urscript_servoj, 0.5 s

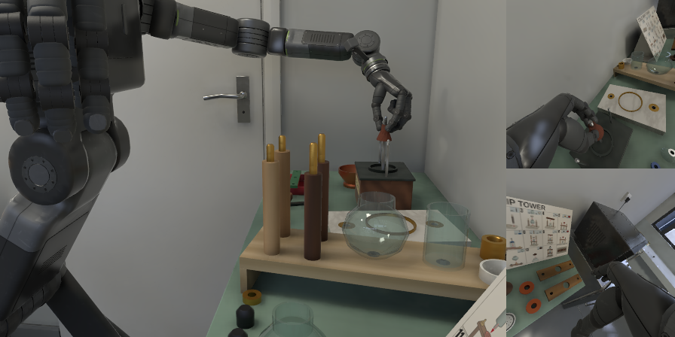R joints 116 102 -96 132 -120 105 -100, 288 -500 349, 0 0 -100, 50 -87 0, 96, tips 15 -12 123, 21 106 124, 4 106 125, -13 107 122, -28 104 102. L joints 74 45 -77 55 117 -60 -30, 589 282 197, -20 -30 -93, -82 57 -1, 10, tips 15 -35 123, 23 -58 125, 6 -60 124, -10 -42 56, -22 -42 51. Torso joints 373. Base. Camera 440 -759 377, -15 95 -26, 99 15 -3
servoj([2.0257, 1.7879, -1.6835, 2.2959, -2.0871, 1.8244, -1.7512]) # right
rq_move(0) # right
set_thumb([0.015, -0.012, 0.123]) # right
set_index([0.021, 0.106, 0.124]) # right
set_middle([0.004, 0.106, 0.125]) # right
set_ring([-0.013, 0.107, 0.122]) # right
set_little([-0.028, 0.104, 0.102]) # right
servoj([1.2860, 0.7803, -1.3472, 0.9563, 2.0337, -1.0457, -0.5263]) # left
rq_move(229) # left
set_thumb([0.015, -0.035, 0.123]) # left
set_index([0.023, -0.058, 0.125]) # left
set_middle([0.006, -0.060, 0.124]) # left
set_ring([-0.010, -0.042, 0.056]) # left
set_little([-0.022, -0.042, 0.051]) # left
set_torso([0.373])
set_base([0.000, 0.000, 0.0000])

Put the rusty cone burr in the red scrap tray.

servoj([2.0245, 1.7882, -1.6852, 2.2961, -2.0885, 1.8224, -1.7503]) # right
servoj([1.3524, 0.8940, -1.5023, 1.2941, 1.7173, -0.7758, -0.3031]) # left
rq_move(210) # left
set_thumb([0.014, -0.031, 0.124]) # left
set_index([0.023, -0.063, 0.125]) # left
set_middle([0.006, -0.064, 0.124]) # left
set_ring([-0.011, -0.042, 0.056]) # left
